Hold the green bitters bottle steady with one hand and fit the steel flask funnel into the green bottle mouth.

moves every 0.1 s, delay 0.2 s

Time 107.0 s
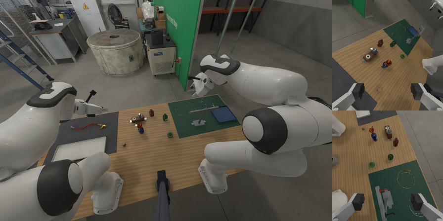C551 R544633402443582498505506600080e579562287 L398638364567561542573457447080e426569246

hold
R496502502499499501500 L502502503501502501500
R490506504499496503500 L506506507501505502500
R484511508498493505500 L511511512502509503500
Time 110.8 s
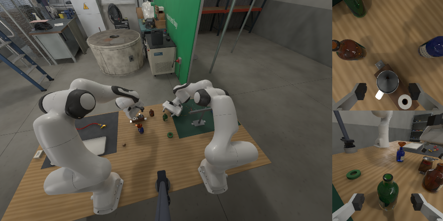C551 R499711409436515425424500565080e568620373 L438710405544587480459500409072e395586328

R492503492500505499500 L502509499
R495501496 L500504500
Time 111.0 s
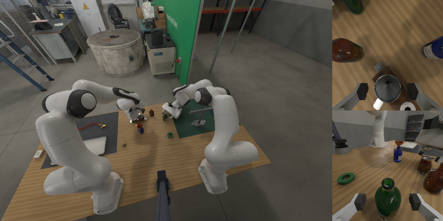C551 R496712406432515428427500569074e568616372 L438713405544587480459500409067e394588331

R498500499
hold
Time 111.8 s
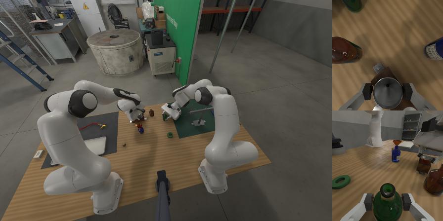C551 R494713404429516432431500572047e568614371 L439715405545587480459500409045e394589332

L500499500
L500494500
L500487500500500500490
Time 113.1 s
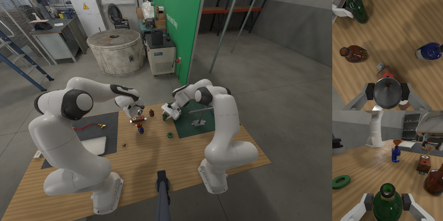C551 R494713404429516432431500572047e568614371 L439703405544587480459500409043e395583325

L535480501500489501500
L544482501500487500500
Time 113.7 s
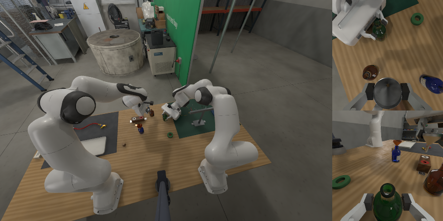C551 R494713404429516431431500572047e568614371 L461693406548588492484500401043e402579321

L551500501501485500500
L548501501501486500500
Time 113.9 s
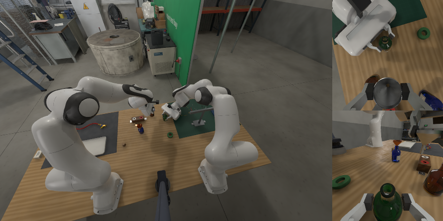C551 R494713404429516432431500572047e568614371 L472692406548588497495499400043e407579321

L541503501501488499500
L533505500501491499500
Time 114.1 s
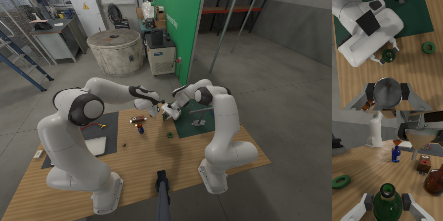C551 R494713404429516432431500572047e568614371 L483692406548588503507499400043e412580322

L522504501501494500500
L514503500501496500500
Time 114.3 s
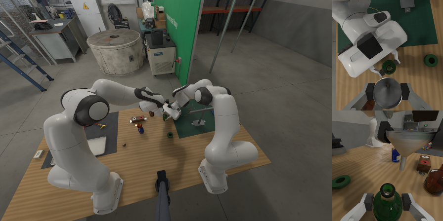C551 R494713404429516432431500572047e568614371 L492693406548587507516500401043e416582323

L505502501
L502501500
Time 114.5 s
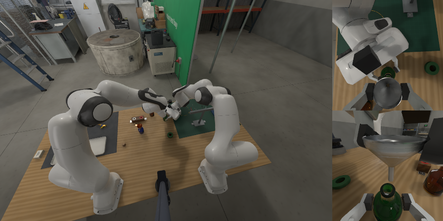C551 R494713404429516432431500572047e568614371 L495693406547588509519500402043e420584324

hold
hold
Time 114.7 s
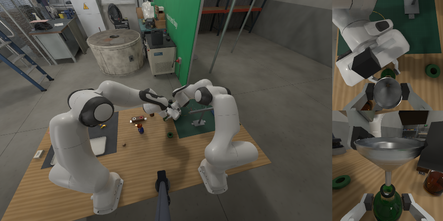C551 R494713404429516432431500572047e568614371 L497694406548587510521500402043e421584324

hold
L500503500500500501500
L500506499500500502500
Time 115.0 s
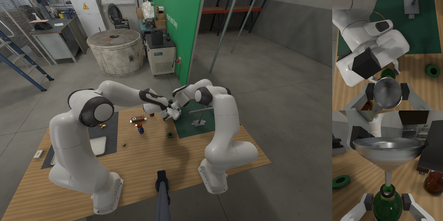C551 R494713404429516432431500572047e568614371 L497694406548587510520500402043e421584324

L501508499
L500506500
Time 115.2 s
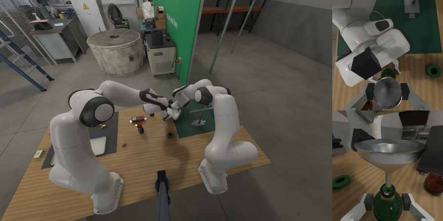C551 R494713404429516432431500572047e568614371 L497694406547588510520501402043e421584324

L499504500
L500502500
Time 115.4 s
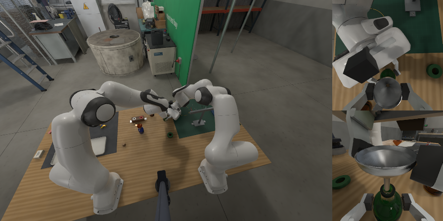C551 R494713404429516432431500572047e568614371 L497696406546588510520501402043e422585325

hold
hold
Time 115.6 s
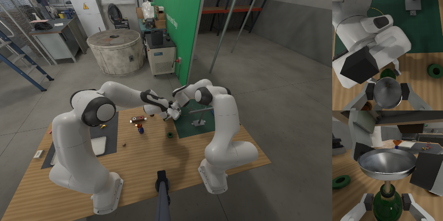C551 R494713404429516432431500572047e568614371 L497697406546588510520501402043e422586325

hold
L499504500
L499508500
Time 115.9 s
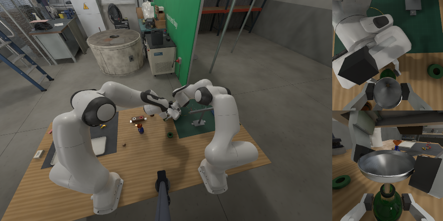C551 R494713404429516432431500572047e568614371 L497697406546588510520501402043e422586325

L499511500
L500510500
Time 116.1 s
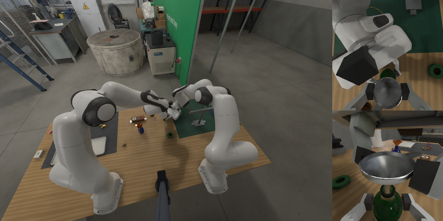C551 R494713404429516432431500572047e568614371 L497698406546588510520501402043e422586326

L500508500
L500505500501499500500
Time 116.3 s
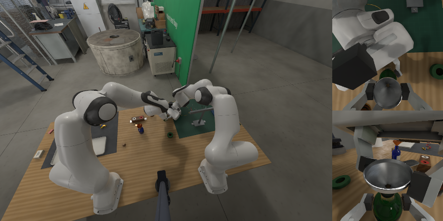C551 R494713404429516432431500572047e568614371 L497701406546588510520501402043e422587327

L500503500
L500502500500500500500
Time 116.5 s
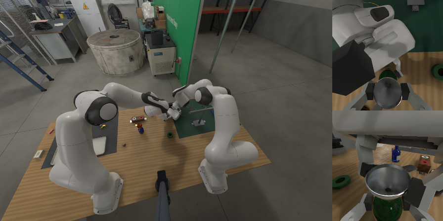C551 R494713404429516432431500572047e568614371 L497702406546588510520501402043e422588328

hold
hold
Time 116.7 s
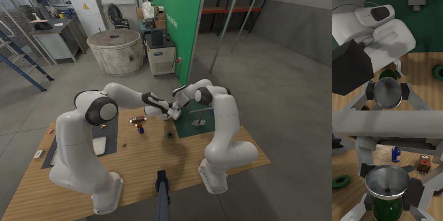C551 R494713404429516432431500572047e568614371 L497702406546588512521502402043e422588328

L500502500500500500511
hold
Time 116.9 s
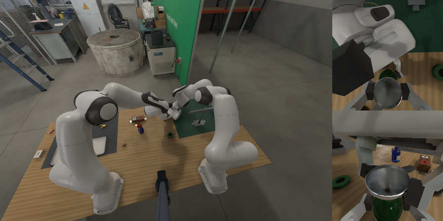C551 R494713404429516432431500572047e568614371 L497702406546588511521501402043e422588328

hold
hold
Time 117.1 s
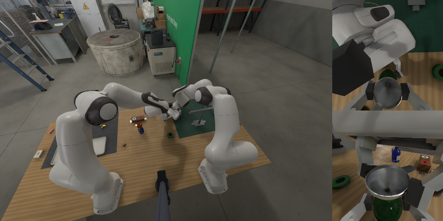C551 R494713404429516432431500572047e568614371 L497702406546588511521501402050e422588328

R500500500500500500529 L499494500
L495484499
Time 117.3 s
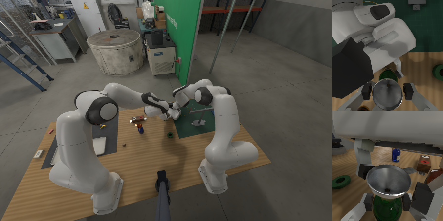C551 R494713404429516432431500572047e568614371 L497703406546588511521501402054e422589328

L490473498500500500507
L485466497
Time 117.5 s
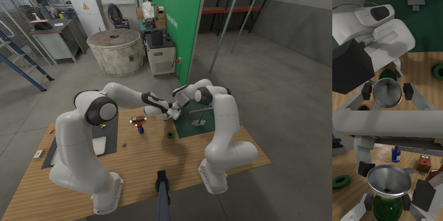C551 R494713404429516432431500572054e568614371 L496701406546588511521501402054e422588328

R504499504 L481462496500500500510
R510498510 L477461496
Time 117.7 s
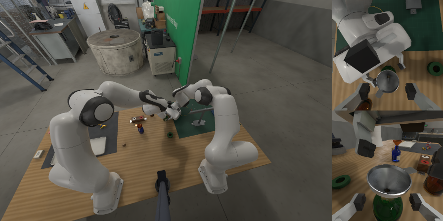C551 R494713404429516432431500572075e568614371 L495696406546588511521501402061e420585324

R518495518 L478467495499500500509
R524490523 L481475496
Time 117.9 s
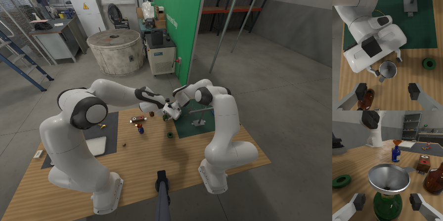C551 R495713405429516431431500572076e568614371 L489686405547588512521502402071e418579319

R528485526500500500503 L488485497
R527480526 L494493499
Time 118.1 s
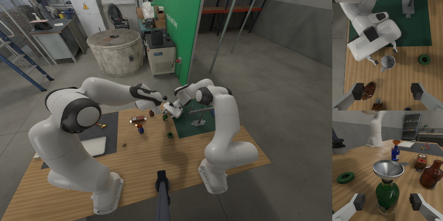C551 R499711410429516431431500572076e569615372 L484679403547588512522501402080e415575313

R522479522
R515481516
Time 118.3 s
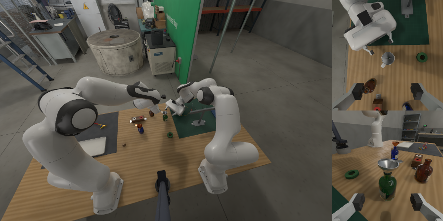C551 R506708415429516432431500572079e572615372 L482676403547588511521501402080e414572310

R509488509
R505494504
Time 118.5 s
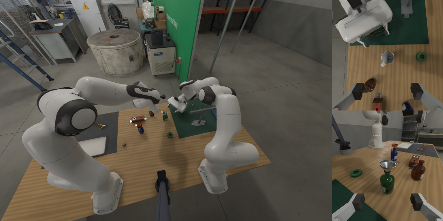C551 R509704419429516432431500572079e575615373 L482676403547588511521501402080e414572309

hold
hold
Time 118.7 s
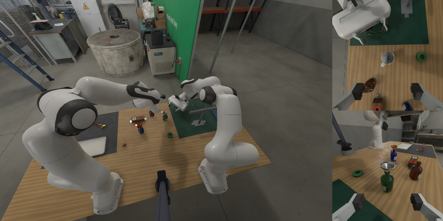C551 R512701422429516432431500572079e576614372 L482677403546588511521501402080e414572309

hold
hold
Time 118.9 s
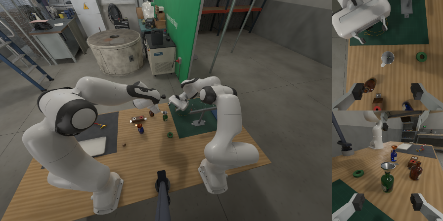C551 R512701422429516432431500572079e576614372 L482677403546588511521501402080e414572309

hold
hold
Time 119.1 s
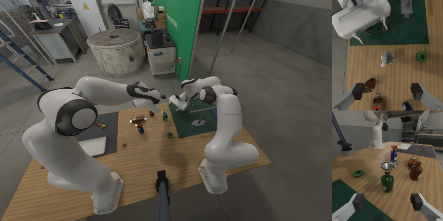C551 R512701422429516432431500572079e576614372 L482677403546588511521501402080e414572309

hold
hold
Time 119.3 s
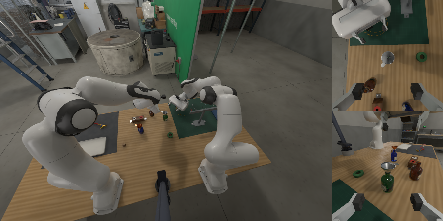C551 R512701422429516431431500572079e576614372 L482677403546588511521501402080e414572309

hold
hold
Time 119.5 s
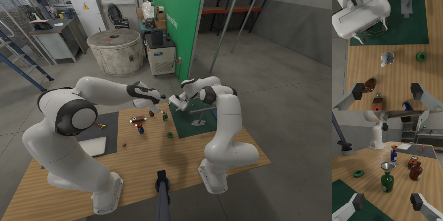C551 R512701422429516431431500572079e576614372 L482677403546588511521501402080e414572309

done
